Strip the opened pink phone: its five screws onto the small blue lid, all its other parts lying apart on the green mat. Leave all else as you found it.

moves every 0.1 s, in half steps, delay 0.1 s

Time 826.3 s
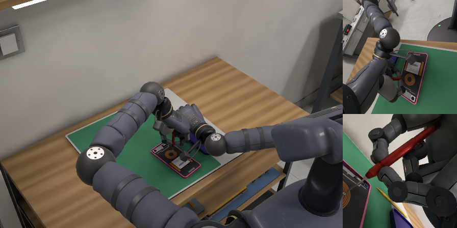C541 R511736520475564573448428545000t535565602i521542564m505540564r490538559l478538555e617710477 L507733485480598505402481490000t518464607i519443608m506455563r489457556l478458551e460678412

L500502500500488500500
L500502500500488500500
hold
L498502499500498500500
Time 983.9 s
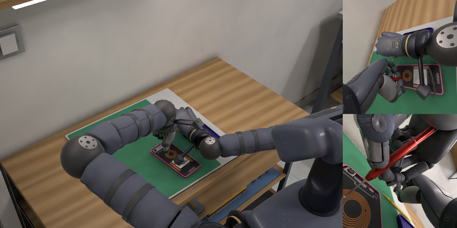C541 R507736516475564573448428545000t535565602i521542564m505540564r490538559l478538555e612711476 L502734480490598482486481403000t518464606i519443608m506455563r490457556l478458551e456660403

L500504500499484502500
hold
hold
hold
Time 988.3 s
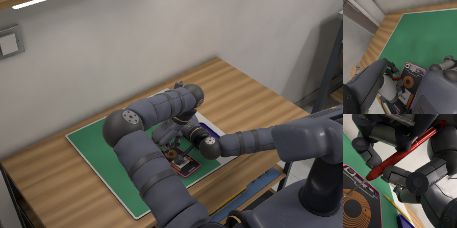C541 R507736516475564573448428545000t535565602i521542564m505540564r490538559l478538555e612711476 L503734479521598498595480524000t518464606i519443608m506455563r490457556l478458551e476658422

hold
hold
hold
hold
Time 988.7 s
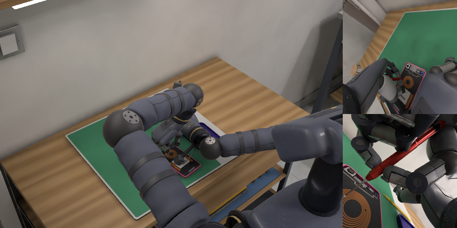C541 R507736516475564573448428545000t535565602i521542564m505540564r490538559l478538555e612711476 L503734479521598498595480526000t518464606i519443608m506455563r490457556l478458551e476658422

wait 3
L501500498
L500498500500502500500
L500496500500514500500
L500494500498530499500
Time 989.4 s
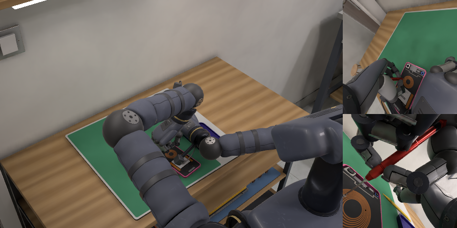C541 R507736516475564573448428545000t535565602i521542564m505540564r490538559l478538555e612711476 L503734479521598498595480525000t518464606i519443608m506455563r490457556l478458551e476658422

L499494502498552499500e489484485
L499494502500572500500
L499496502500586500500
L499498502501594498500e463494467
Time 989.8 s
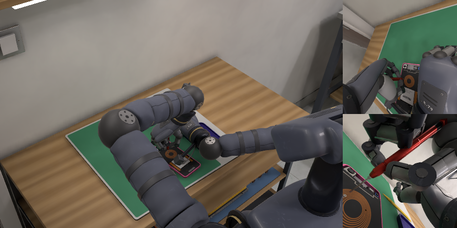C541 R507736516475564573448428545000t535565602i521542564m505540564r490538559l478538555e612711476 L503733479519598490597480489000t518464606i519443608m506455563r490457556l478458551e473656419

L499500502501598498500
L499500502500598500500e459500461
L502500501500598500500
L502498501500598500500
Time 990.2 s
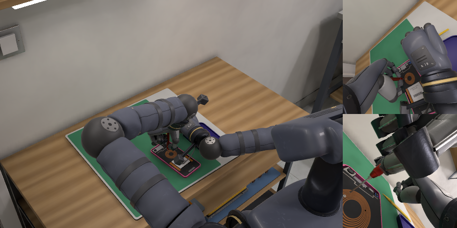C541 R507736516475564573448428545000t535565602i521542564m505540564r490538559l478538555e612711476 L502733479508597479566479427000t518464606i519443608m506455563r490457556l478458551e465655412

L499500502500598500500e465514463
L499500502500598500500
L502500501501596498500
L502500501501594498500
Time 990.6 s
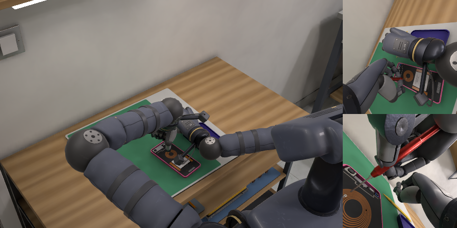C541 R507736516475564573448428545000t535565602i521542564m505540564r490538559l478538555e612711476 L502733480492597479499479402000t518464606i519443608m506455563r490457556l478458551e457658404

L502500501500594500500e486530491
L502500501500594500500
L502500501500596500500
L502502501500598500500
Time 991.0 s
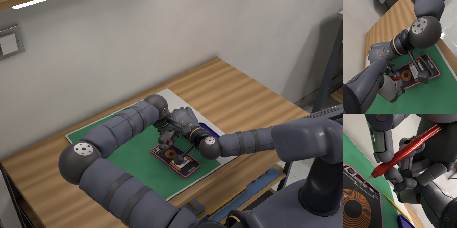C541 R507736516475564573448428545000t535565602i521542564m505540564r490538559l478538555e612711476 L502733480481598489436479426000t518464606i519443608m506455563r490457556l478458551e454666402

L503502500501590498500e512530523
L503502500501576498500
L501502498502558501500
L501502498502540501500
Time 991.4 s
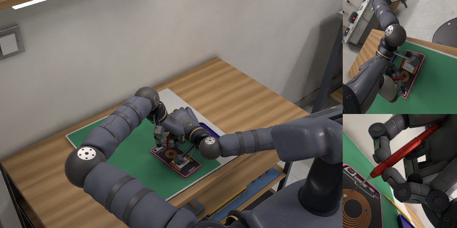C541 R507736516475564573448428545000t535565602i521542564m505540564r490538559l478538555e612711476 L502733481479598504404480481000t518464606i519443608m506455563r490457556l478458551e456673407

L500502500500520500500
L500502500500502500500
L500502500499494502500
L500502500499490502500
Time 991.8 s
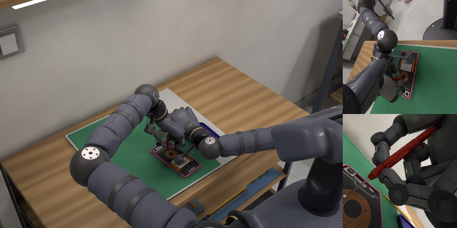C541 R507736516475564573448428545000t535565602i521542564m505540564r490538559l478538555e612711476 L503733481480598508402480498000t518464606i519443608m506455563r490457556l478458551e457675409

L500500500500488500500
L498500499500488500500
L500500500500488500500t499492496
L500502500500486500500e497490495
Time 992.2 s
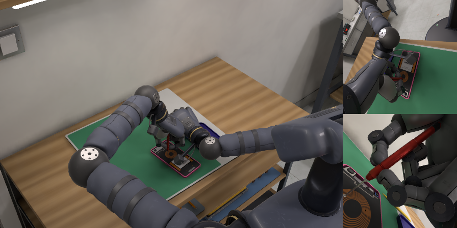C541 R507736516475564573448428545000t535565602i521542564m505540564r490538559l478538555e612711476 L502734481479598505403480490000t518464606i519443608m506455563r490457556l478458551e457675408

L500502500500486500500
L500502500500490500500
L500502500500494500500
hold
